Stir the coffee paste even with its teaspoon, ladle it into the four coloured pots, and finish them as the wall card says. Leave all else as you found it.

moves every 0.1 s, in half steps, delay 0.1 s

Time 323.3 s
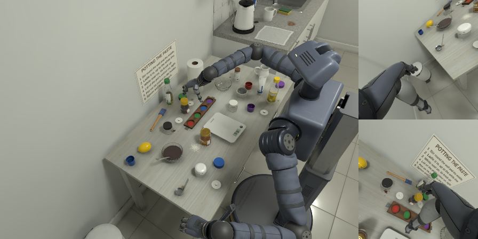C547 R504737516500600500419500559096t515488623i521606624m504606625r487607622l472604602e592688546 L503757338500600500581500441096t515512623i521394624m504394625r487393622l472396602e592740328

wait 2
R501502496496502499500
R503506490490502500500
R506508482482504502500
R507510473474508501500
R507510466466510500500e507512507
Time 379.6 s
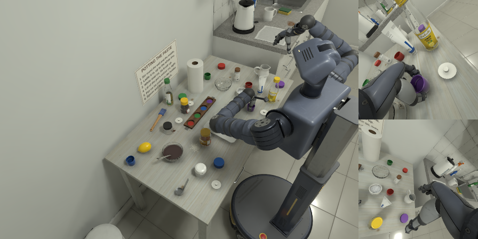C547 R641709583500600500453500588096t515488623i521606624m504606625r487607622l472604602e717702537 L599791543500600500458500409042t515481624i524425625m506424625r490460560l479459554e535737462

L491456491t501484497i499508499m500509498l500499498
L478444482t500486497i499507499m500508498r500499498l500499498
L463438469500502500500t500488498i499506499r499499498
L447438454500504500500l500499499
L437438444500504500500t501486498r499499499
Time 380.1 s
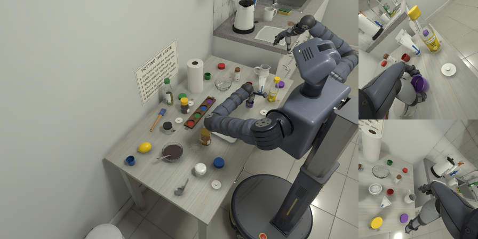C547 R641709583500600500453500588096t515488623i521606624m504606625r487607622l472604602e717702537 L593777538500600500457500410043t515483624i524425625m507424625r490458557l478459552e528732460

L432440441t501484497r500498499
L432440441498504499500i499507499m499508498e431460445
L432438441m499509498
L431440438499504502500t502483497
L430446437499504502500
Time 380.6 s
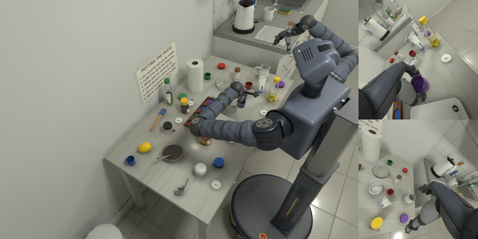C547 R641709583500600500453500588096t515488623i521606624m504606625r487607622l472604602e717702537 L575761523500600501455501411043t515482624i524425625m506424625r490457556l478458551e509723446

L427454437498504499500
L424468435498504499500t501483497
L422482431498504499500
L418492429497504500500
L417498428499504502500
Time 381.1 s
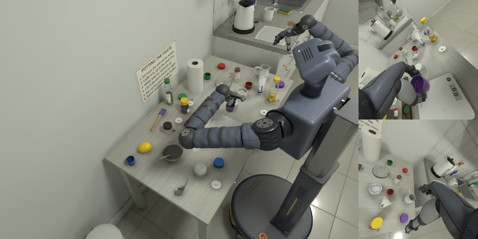C547 R641709583500600500453500588096t515488623i521606624m504606625r487607622l472604602e717702537 L555752505500600500451501413043t516482624i524425625m506425625r490457556l478458551e497715423

L417500428500504500500
L418502429498504499500
L418504429498504499500e500468397
L419508432500504500500
L420520433500504500500
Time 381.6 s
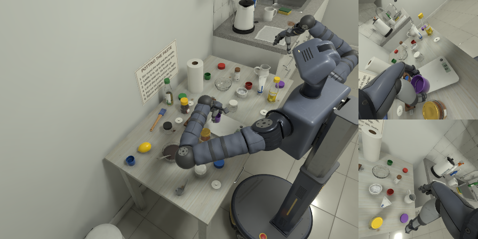C547 R641709583500600500453500588096t515488623i521606624m504606625r487607622l472604602e717702537 L533752486500600500448500414043t516482624i524425625m506425625r490457556l478458551e494709394

L425534433500504500500
L428548436499504502500
L430556440499504502500
L431560442500504500500
L432560441500504500500
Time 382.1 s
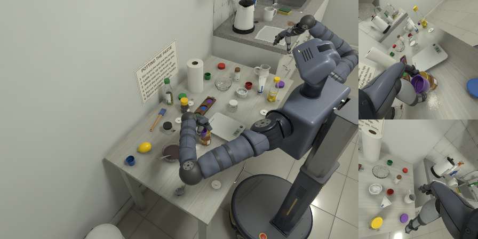C547 R641709583500600500453500588096t515488623i521606624m504606625r487607622l472604602e717702537 L513764469500600501445500416043t516482624i524425625m506425625r490457556l478458551e499705374

L437560444499504502500
L445558450
L458554462
L475544477500502500500
L487530491
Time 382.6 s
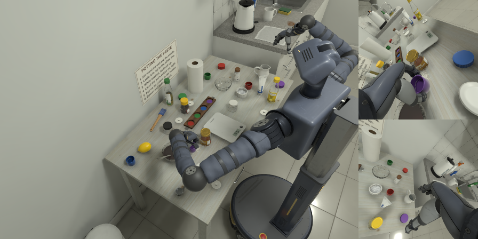C547 R641708583500600500453500588096t515488623i521606624m504606625r487607622l472604602e717702537 L499779457500600500444500417043t516482624i524425625m506425625r490457556l478458551e502704367

L497518498
hold
hold
hold
Lt500483497
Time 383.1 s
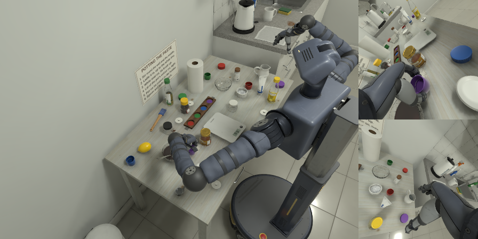C547 R641709583500600500453500588096t515488623i521606624m504606625r487607622l472604602e717702537 L498782456500600500443500418043t516482624i524425625m506425625r490457556l478458551e502706367

hold
L500504500
L500512500
L500524500
L499532502
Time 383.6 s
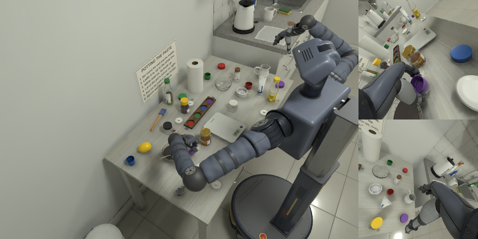C547 R641709583500600500453500588096t515488623i521606624m504606625r487607622l472604602e717702537 L498784456500600500443500418043t515482624i524425625m506424625r490457556l478458551e502706368

L499534502e495508514
L502532501
L500522500500500500500
L501514498t500486498i499506499m501507498
Lt500494499i500503499m500503499
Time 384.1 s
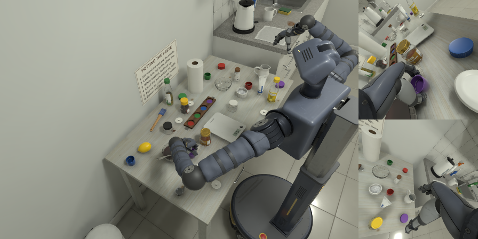C547 R641709583500600500453500588096t515488623i521606624m504606625r487607622l472604602e717702537 L498791456500600500443500418043t515482624i524425625m506424625r490457556l478458551e501709370

L500502500t500501500i500499500m500499500
Lt500502500i500498500m499498500
Lt500503500i500497500m500497500
Lt500503500i500496500m500496500
Lt500509500i500490500m500491500r500502504l501502502
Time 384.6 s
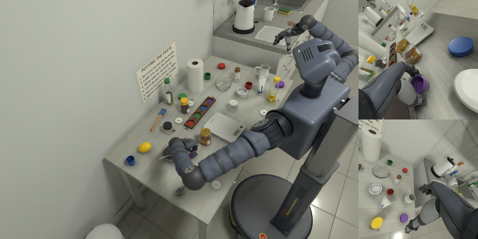C547 R641709583500600500453500588096t515488623i521606624m504606625r487607622l472604602e717702537 L498792456500600500443500418049t515486624i524422625m506421625r490457556l478458551e501709371

Lm500492500l500501503
Li500495500r500502507l501502505
Ll500501503
Lr500500504
L500494500r500500502l500500502
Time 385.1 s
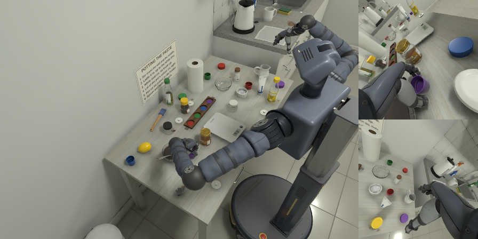C547 R641709583500600500453500588096t515488623i521606624m504606625r487607622l472604602e717702537 L498792456500600500443500418066t515494624i524413625m506413625r490459563l478460556e501709371

L500488500r500500502
L498474499
L496462499500498500500r500500501l500500501
L484450498500488500500l500500501
L468444497500478500500
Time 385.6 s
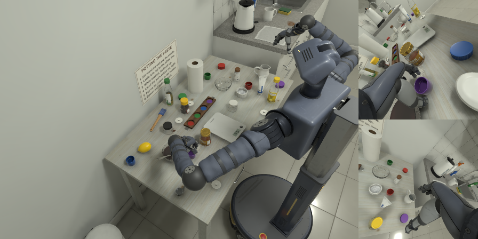C547 R641709583500600500453500588096t515488623i521606624m504606625r487607622l472604602e717702537 L497786456500600500444500417066t515494624i524413625m506413625r490459565l478460558e501707369

L447440494500464500500
L430440494500452500500
L417444492500444500500l501501501
L413448491500442500500
L410456492500438500500
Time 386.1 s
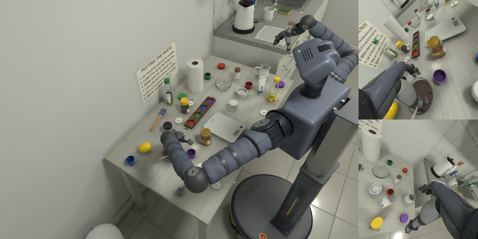C547 R641709583500600500453500588096t515488623i521606624m504606625r487607622l472604602e717702537 L480770455500600500481500402066t515494624i524413625m506413625r490459566l479461559e503700363

L407468492500436500500
L403482491500432500500
L401494490500430500500
L398500491500430500500
L398500491500430500500
